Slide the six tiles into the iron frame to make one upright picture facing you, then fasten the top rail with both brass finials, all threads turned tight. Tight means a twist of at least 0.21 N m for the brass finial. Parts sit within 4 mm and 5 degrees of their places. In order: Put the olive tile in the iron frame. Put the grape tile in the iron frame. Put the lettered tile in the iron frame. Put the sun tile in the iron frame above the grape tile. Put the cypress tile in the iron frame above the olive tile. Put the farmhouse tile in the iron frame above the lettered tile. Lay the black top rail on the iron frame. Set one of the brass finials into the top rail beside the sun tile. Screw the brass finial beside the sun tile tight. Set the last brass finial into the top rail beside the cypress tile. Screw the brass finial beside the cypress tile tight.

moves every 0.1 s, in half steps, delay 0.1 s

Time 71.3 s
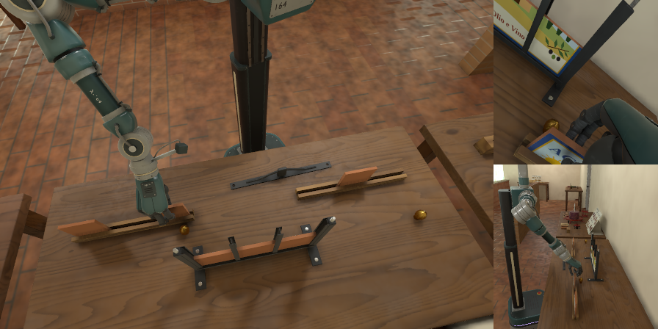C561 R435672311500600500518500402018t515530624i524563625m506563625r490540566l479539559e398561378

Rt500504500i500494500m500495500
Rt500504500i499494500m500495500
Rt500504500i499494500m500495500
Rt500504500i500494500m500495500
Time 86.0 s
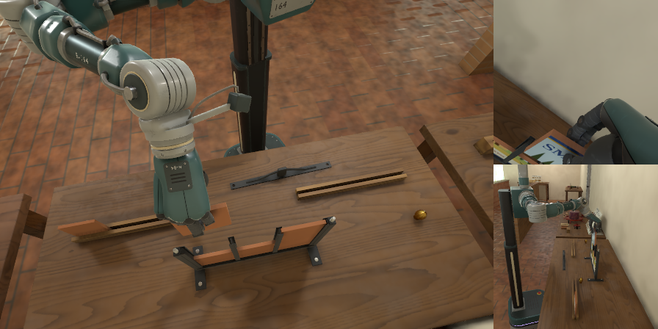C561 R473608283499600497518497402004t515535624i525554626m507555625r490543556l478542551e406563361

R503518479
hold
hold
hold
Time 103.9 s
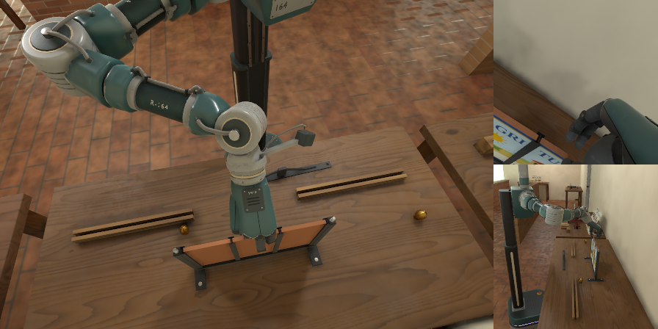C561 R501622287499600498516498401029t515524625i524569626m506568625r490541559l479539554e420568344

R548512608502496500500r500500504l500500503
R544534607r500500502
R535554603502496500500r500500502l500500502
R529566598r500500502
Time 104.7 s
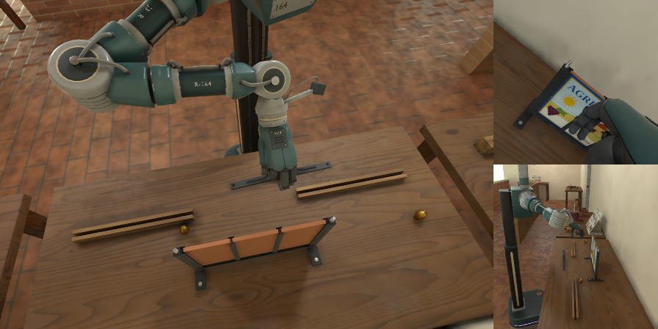C561 R514638324500600499519499402044t515518625i523576626m506576625r490540566l479539559e427577338

R524580591502496500500
R523580587502496500500
R517588574
R514596558e537566508
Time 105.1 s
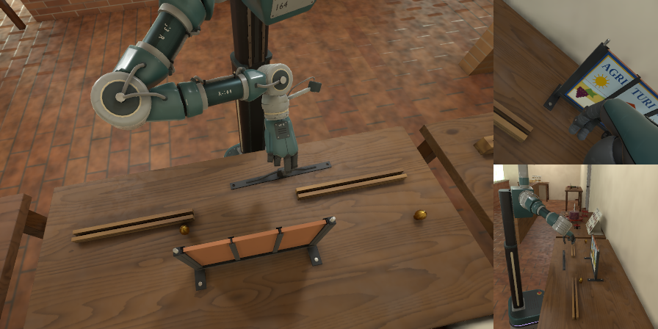C561 R519656343500600500522500402044t515518625i523576626m506576625r490540566l479539560e440594336

R508586535e525546509
R504564518e512528507
R501534506
hold
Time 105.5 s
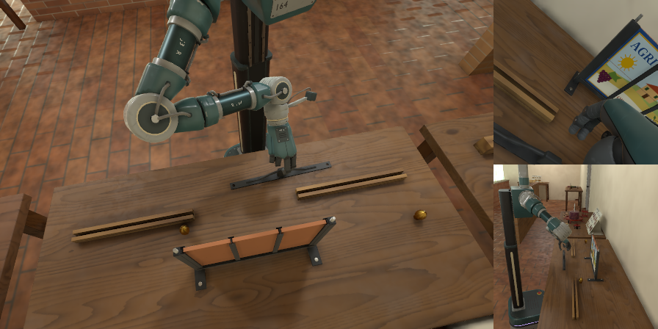C561 R520671349500600500522500402044t515518625i523576626m506576625r490540566l479539560e444601337

R500500502
hold
hold
R502520500t500506500i500494500m500495500
R502540500
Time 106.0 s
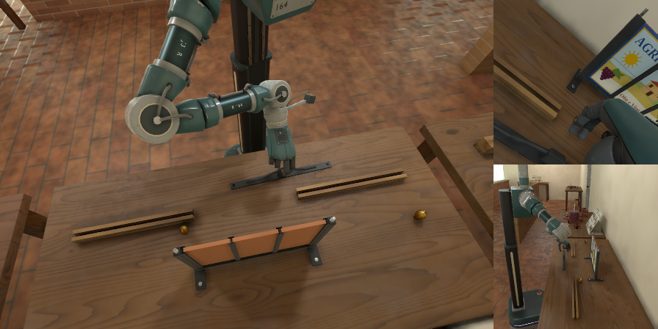C561 R520673349500600500522500402042t515519625i523575626m506575625r490540566l479539560e444602338

R502550500500498500500t500505500i500494500m500495500
R500546500t500505500i500495500m500495500
R500542502t501505499i500497499m500497499e507510503
R501536504t500502500i500498500m500498500
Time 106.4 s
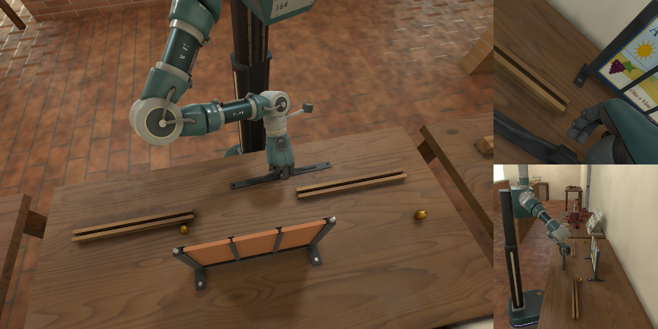C561 R520683349500600500522500403027t515526624i523568626m506569625r490540566l479539560e445606339

R502520501m500499500
hold
hold
hold
hold
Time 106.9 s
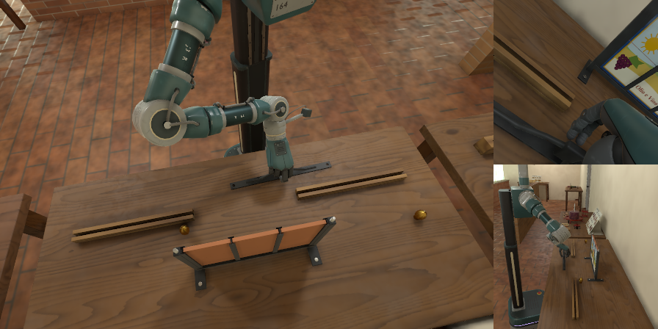C561 R521686349500600500522500403027t515526625i523567626m506568625r490540566l479539560e446607340

Rt500504500i500496500m500497500
Rt500506500i500494500m500495500
Rt500506500i500493500m500495500
Rt500506500i500493500m500495500
Rt500505500i500493500m500495500
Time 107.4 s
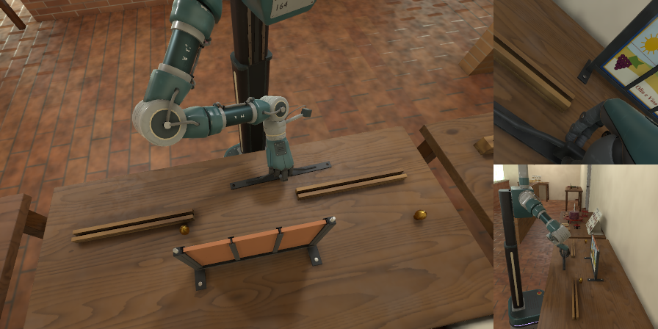C561 R521686349500600500522500403014t515532625i523560626m506562625r490540566l479539560e446607340

Rt500501499i500493499m500495500
Rt500500499i500496499m500495500
Ri500498499m500495500
Rm500495500
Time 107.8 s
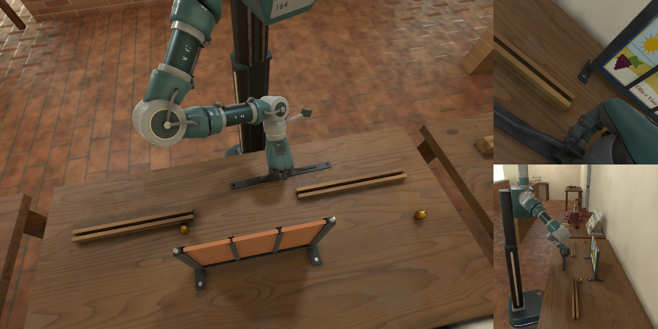C561 R521686349500600500522500403010t515532624i524556626m506557626r490540566l479539560e446607340

Rt500504499i499497499m500499499
Rt501508498i499494498m500498498r500500498l500501499
Rt501513497i499493498m500496497r500500497l501500497
Rt501513496i499492497m500495497l501500497
R500488502r500500497l501500497
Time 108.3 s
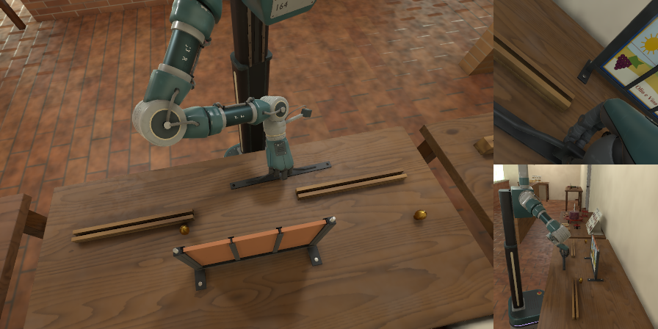C561 R520686349500600500522500403008t515533624i525555626m506556625r490540564l479539557e446607340

R500476502i498492497r500500497l501500497
R502462501m499495498
R502452500r500500497l500500498
R504432491
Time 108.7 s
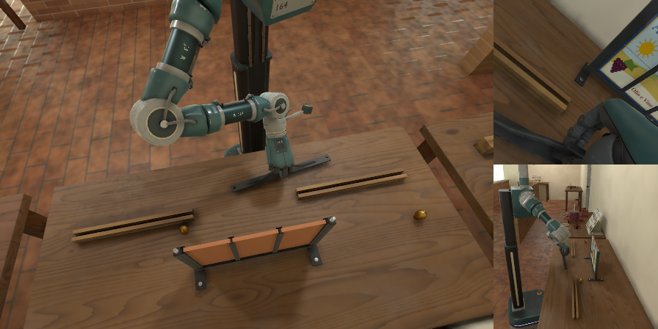C561 R520681349500600500522500403008t514533624i525555625m506556625r490540561l479539554e445605339

R506418482m500494497r500501497l500501498e486458483
R506410474e487450480
R507410470e486448483
R502410467t502512497r500501498l500501499e478444487
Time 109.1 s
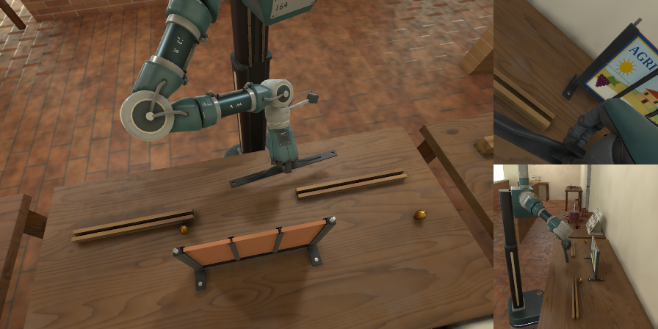C561 R521663343500600500522500403008t514533624i524555625m506556625r490541558l479540552e442596336

R500412465
R493414461
R487418456t502513496i498494498r499502499l500501499
R477422448500502502500
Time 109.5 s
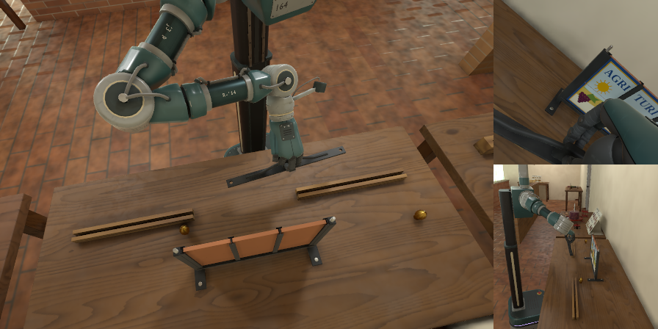C561 R520647335500600500523500403008t515533624i524555626m507556625r490542556l478541551e436585335

R472424443
R465426438499504502500
R459430438
R455432439499502502500
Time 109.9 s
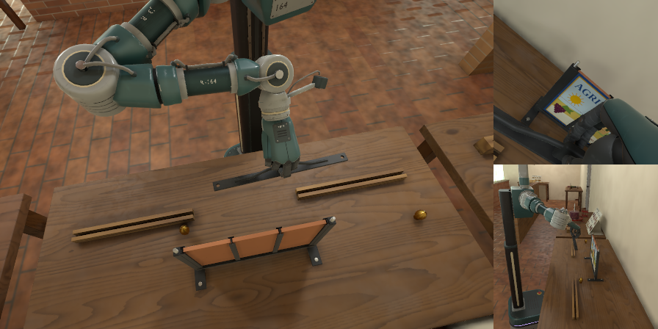C561 R513633323499600500521500402008t515533624i524555626m506556625r490543556l478542551e426575339

R451432442499502504500
R450430444
R450430446499504502500
R456438443499504502500
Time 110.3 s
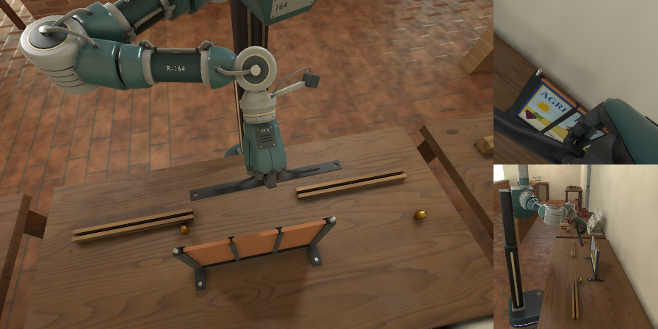C561 R502619311497600499519500402008t515533624i524555626m506556625r490543556l478542551e417568347

R465448440
R476464442500502502500
R483478446
R492494450
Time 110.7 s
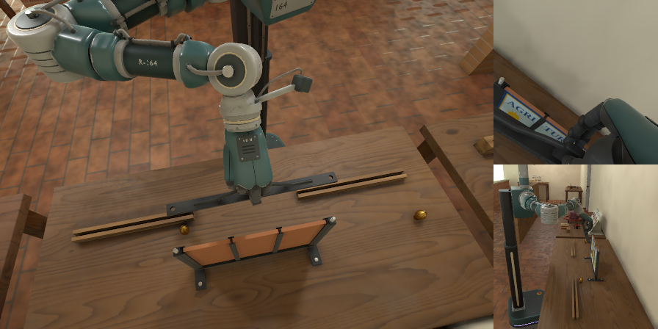C561 R497612298496600500518501402008t515533624i524555626m506556625r490543556l478542551e415566349

R498502449498500500500e506498490
R503510452e511500487
R505514454e515500484
R507520459
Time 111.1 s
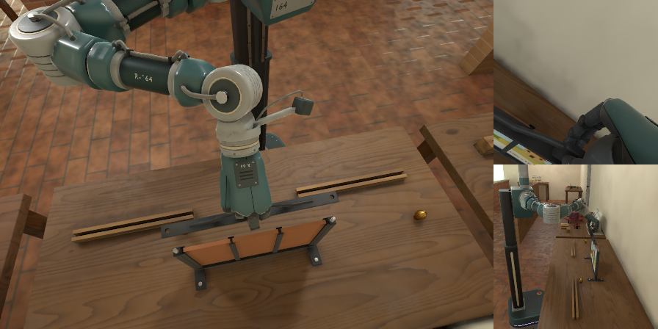C561 R496614288495600500518500402008t515533624i524555626m506556625r490543556l478542551e417566346

R508516465
R506510480
hold
hold
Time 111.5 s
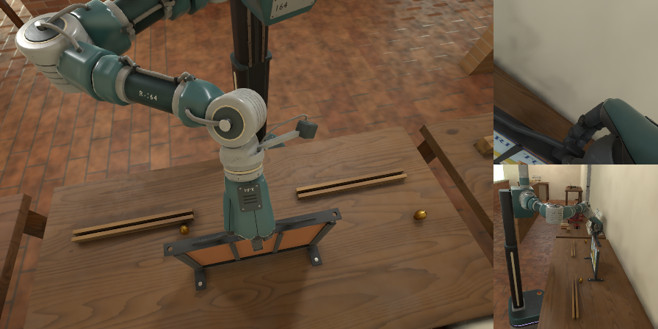C561 R497617282495600499518500402008t515533624i524555626m506556625r490543556l478542551e420567344

hold
hold
hold
R503498503
R501500506498502500500
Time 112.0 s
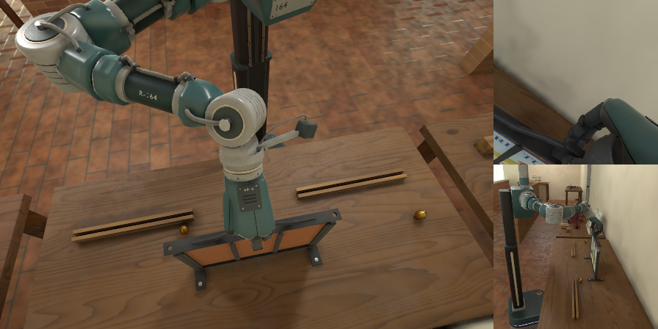C561 R497617283496600499518500402008t515533624i524555626m506556625r490543556l478542551e420567344

R501502506496502501500
R501502506
R503502503498502499500
R503502503
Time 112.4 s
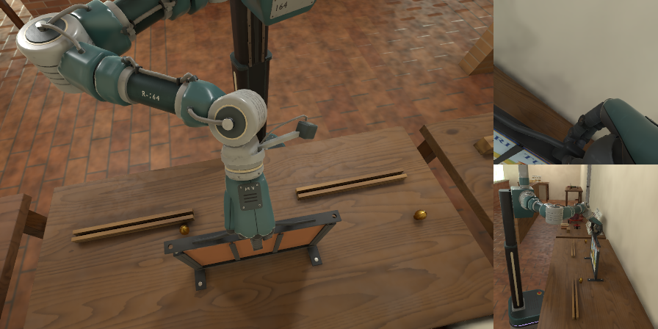C561 R498619283496600497516498401008t515533624i524555626m506556625r490543556l478542551e420567344

R503502503
R504502501
R502502501
R500504502
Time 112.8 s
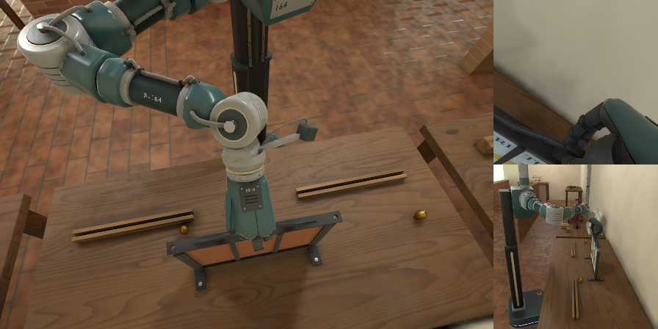C561 R498620283496600497516498401008t515533624i524555626m506556625r490543556l478542551e420567344

R499504504
R499504504
R499506504
R499508504
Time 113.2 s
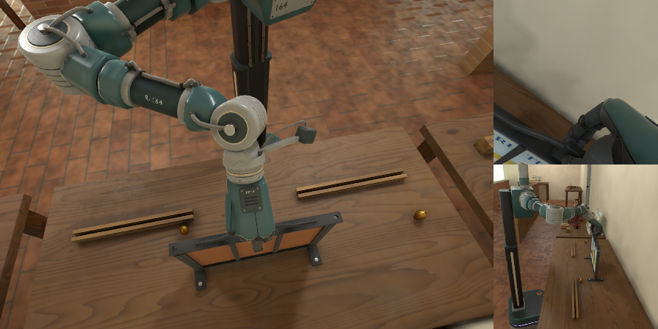C561 R498621283496600497516498401008t515533624i524555626m506556625r490543556l478542551e420568344

R500496502
hold
R500496502
hold
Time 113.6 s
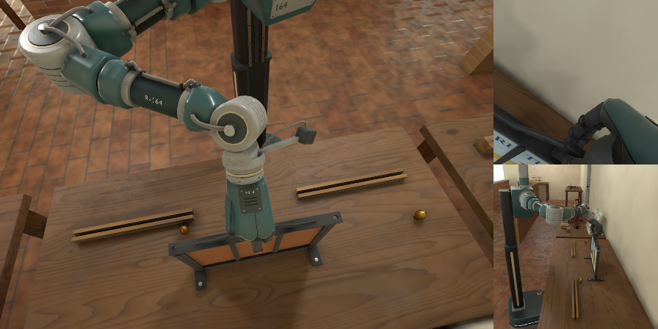C561 R498621282496600497516498401007t515533624i524555626m506556625r490543556l478542551e420568344

hold
hold
hold
R501488504
R501478504
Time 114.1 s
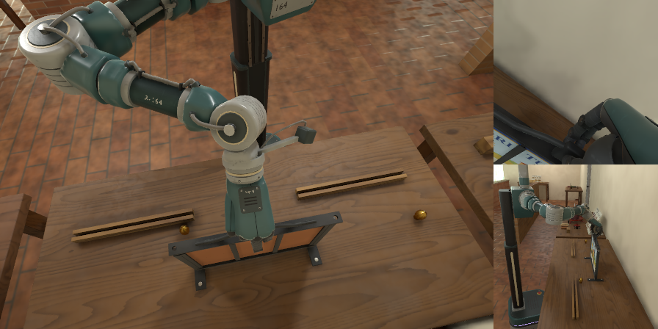C561 R498621283496600497516498401008t515533624i524555626m506556625r490543556l478542551e420568344

R501470504
R501470504
R501474504501498498500
R500480502
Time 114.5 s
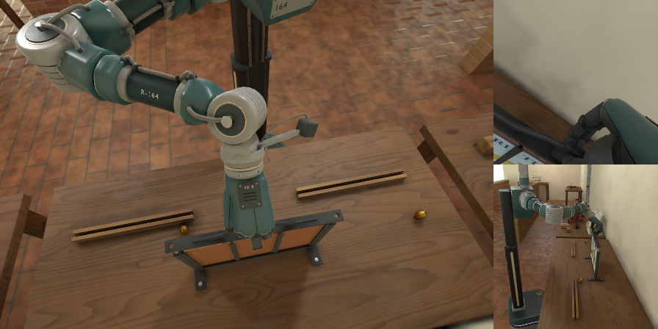C561 R498616283496600497516498401008t515533624i524555626m506556625r490543556l478542551e419567344

R499486502504496499500
R499490502504496499500
hold
hold
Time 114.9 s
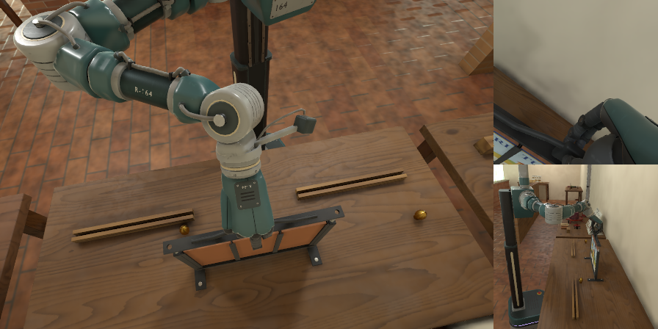C561 R497615283497600500518500402008t515533624i524555626m506556625r490543556l478542551e419566345

hold
R501498504
R501502506498500500500
R501506506
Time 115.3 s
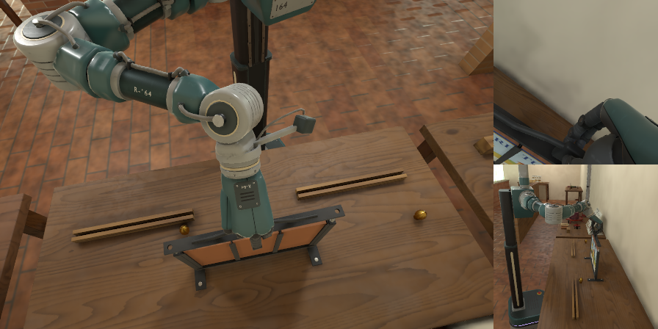C561 R497615283498600500518500402008t515533624i524555626m506556625r490543556l478542551e419566345

R501508504496502501500
R499508504t502512496m499495498
R501506504
R499506504498502500500
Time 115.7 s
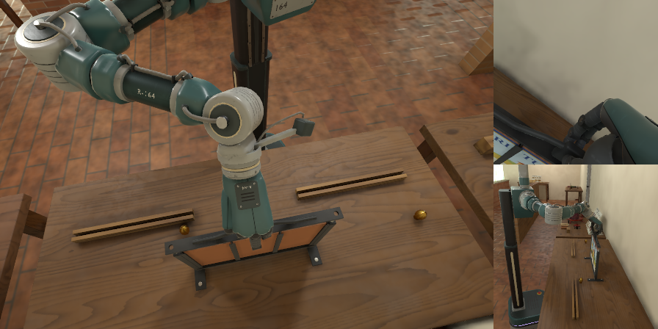C561 R497618283497600498518498402008t515533624i524555626m506556625r490543556l478542551e418567345

R501506504496502499500
R501506504
R503504503
R504504501
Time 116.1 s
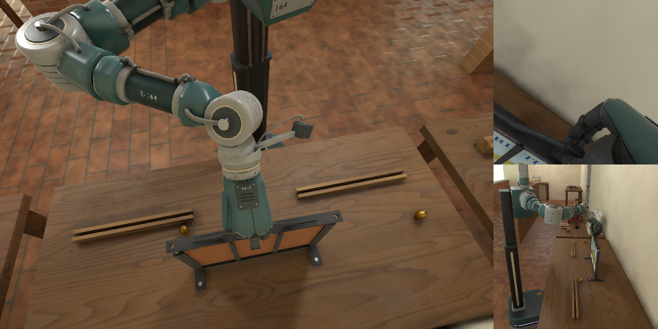C561 R497620283498600496517496401008t515533624i524555626m506556625r490543556l478542551e418568345

R504504501
R502504501
R501502504
R499504504
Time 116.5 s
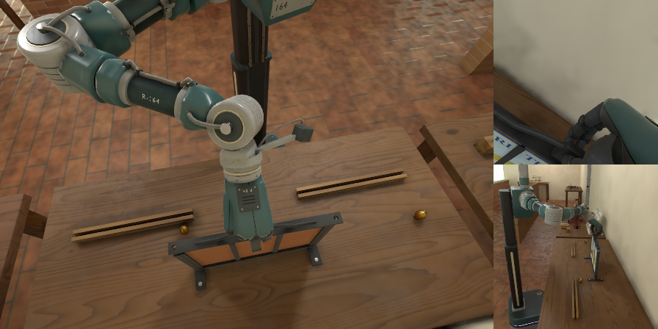C561 R497621283498600496517496401008t515533624i524555626m506556625r490543556l478542551e419568345

R499506504
R499510504
R500496502
hold
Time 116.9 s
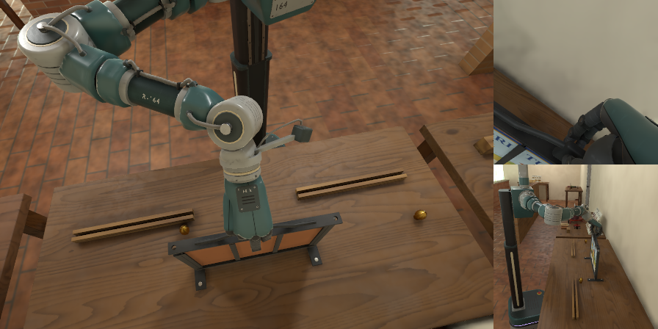C561 R497621283498600496517496401007t516533624i524555626m506556625r490543556l478542551e419568345

R500496502
hold
hold
hold
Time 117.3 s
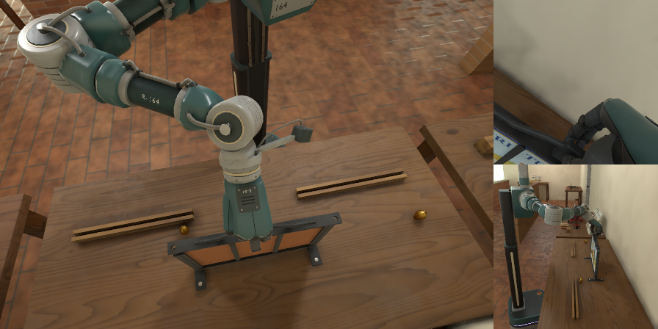C561 R497621283498600496517496401008t516533624i524555626m506556625r490543556l478542551e419568345

R501496504
R501492504
R501486504
R502486501500498500500
Rt500512496m500496498
